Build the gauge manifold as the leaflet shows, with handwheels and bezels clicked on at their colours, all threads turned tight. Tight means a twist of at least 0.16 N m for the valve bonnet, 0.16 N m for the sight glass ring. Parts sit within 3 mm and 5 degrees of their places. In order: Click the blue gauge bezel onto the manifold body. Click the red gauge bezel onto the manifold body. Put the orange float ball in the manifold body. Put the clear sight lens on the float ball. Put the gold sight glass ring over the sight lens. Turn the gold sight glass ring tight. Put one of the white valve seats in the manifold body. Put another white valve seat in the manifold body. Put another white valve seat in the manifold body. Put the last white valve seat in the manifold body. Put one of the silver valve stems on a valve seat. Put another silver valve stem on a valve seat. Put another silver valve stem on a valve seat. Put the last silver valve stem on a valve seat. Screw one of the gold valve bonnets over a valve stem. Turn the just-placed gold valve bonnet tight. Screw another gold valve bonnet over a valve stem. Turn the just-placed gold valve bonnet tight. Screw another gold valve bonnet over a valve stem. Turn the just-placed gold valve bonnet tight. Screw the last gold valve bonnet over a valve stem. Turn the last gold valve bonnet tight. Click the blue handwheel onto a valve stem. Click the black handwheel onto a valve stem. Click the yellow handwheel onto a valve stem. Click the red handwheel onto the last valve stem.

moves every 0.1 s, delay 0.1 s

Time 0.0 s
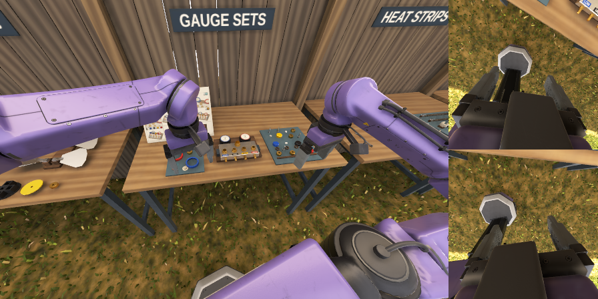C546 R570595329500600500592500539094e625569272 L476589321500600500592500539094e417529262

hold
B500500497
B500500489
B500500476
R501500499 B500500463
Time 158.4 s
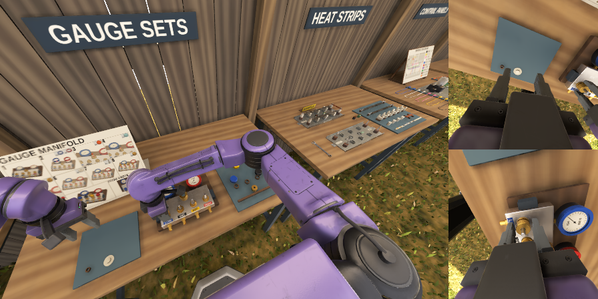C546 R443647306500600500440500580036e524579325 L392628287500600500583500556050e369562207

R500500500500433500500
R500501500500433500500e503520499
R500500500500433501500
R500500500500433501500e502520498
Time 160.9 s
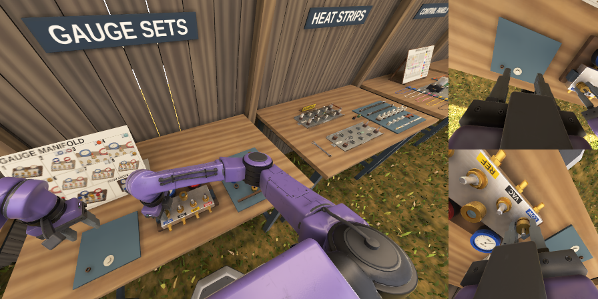C546 R443647306500600500471500404027e525595323 L391628287500600500583500556050e369562207

R500500500500566500500
R500500500500567500500e498486503
R500500501500567500500
R500500501500567500500e499484503
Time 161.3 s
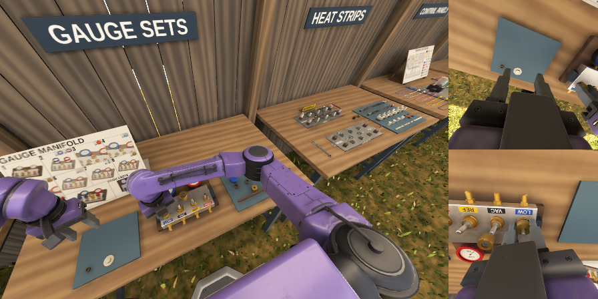C546 R443647306500600500411499455027e525590324 L391628287500600500583500556050e369562207

R500500501500567500500
R500500501500567500500e498484502
R500500501500567500500
R500500501500567500500e498483501
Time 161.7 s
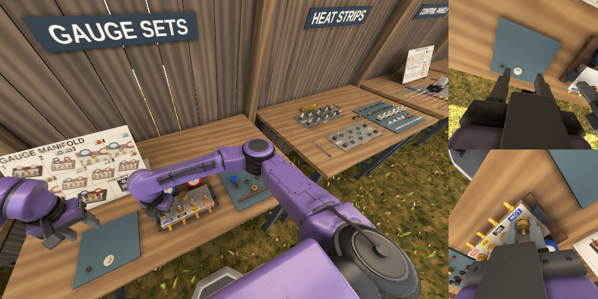C546 R443646306499600500406500534027e524583325 L391627287500600500583500556050e369562207

R500500501500567500500e496482500
R500500501500567500500e498484500
R500500501500567500500
R500500501500567500500e497482499
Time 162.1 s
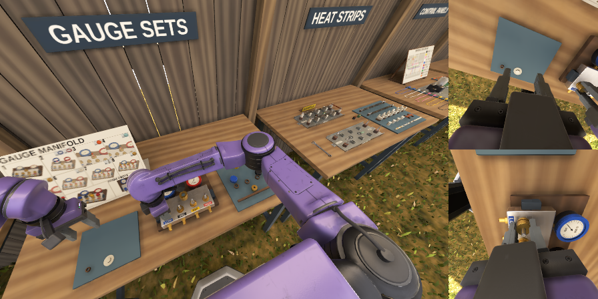C546 R443647306500600500460500592027e523577325 L391628287500600500583500556050e369562207

R500500501500567500500
R500500501500567500500e495480497
R500500501500567500500e494480496
R500500501500567500500
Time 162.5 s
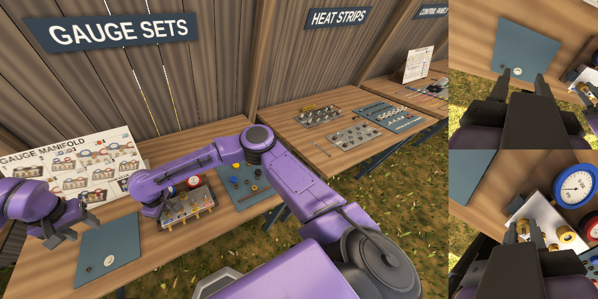C546 R443647306500600500539500592027e522570324 L391628287500600500583500556050e369562207

R500500501500567500500e495480495
R500500501500567500500
R500500500500567500500e493481493
R500500500500567500500
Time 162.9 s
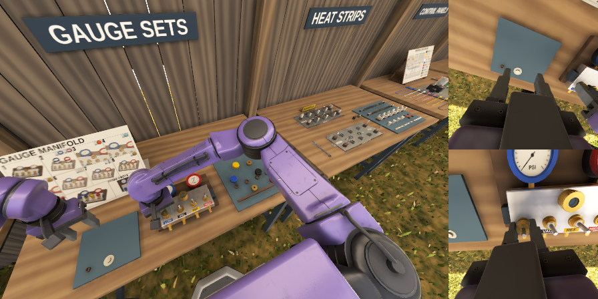C546 R443647306500600500594500535027e520562322 L391627287500600500583500556050e369562207

R500500500500567500500e493480491
R500500500500567500500
R500500500500567500500
R500500500500563500500e484464475
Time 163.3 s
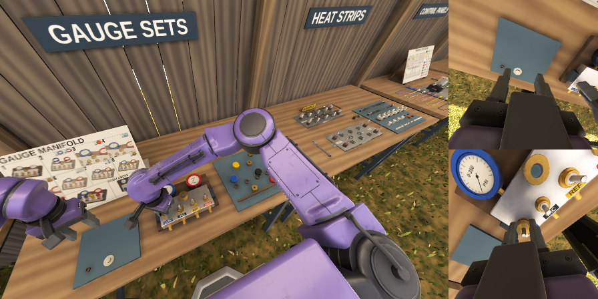C546 R443647306500600500590500456027e517554318 L391627287500600500583500556050e368562207

R500500501500544500500
R500500501500522500500
hold
hold
